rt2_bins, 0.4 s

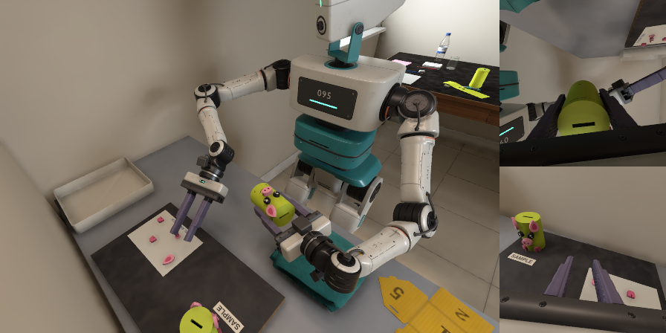R 689 -77 139, 83 22 -52, 25 -97 -1, 40. L 480 64 191, -26 -95 -14, 96 -25 -11, 69. Base. Camera 848 382 715, -54 -57 -62, -70 71 -5

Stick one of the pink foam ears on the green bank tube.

0 146 99 83 126 132 91 176 125 129 129 159 221 149 126 128 128 128
